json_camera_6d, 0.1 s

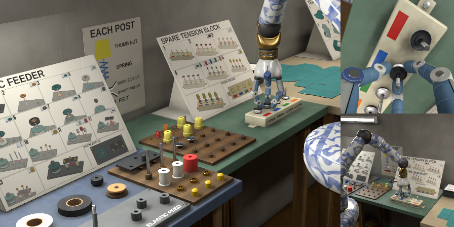R 315 -33 1705, 5 95 32, -75 -18 64, 22, tips 0 -18 147, 17 10 147, -16 10 146. Base. Camera 582, -4 -95 -32
{"arm": {"position": [0.315, -0.033, 1.705], "rotation": [-0.662, 0.271, -0.699, -0.748, -0.178, 0.639], "gripper": 0.022, "thumb": [0.000, -0.018, 0.147], "index": [0.017, 0.010, 0.147], "middle": [-0.016, 0.010, 0.146]}, "base": [0.000, 0.000, 0.000]}

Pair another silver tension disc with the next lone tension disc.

{"arm": {"position": [0.315, -0.034, 1.704], "rotation": [-0.662, 0.271, -0.699, -0.748, -0.177, 0.639], "gripper": 0.008, "thumb": [0.000, -0.017, 0.146], "index": [0.015, 0.009, 0.146], "middle": [-0.015, 0.009, 0.145]}, "base": [0.000, 0.000, 0.000]}
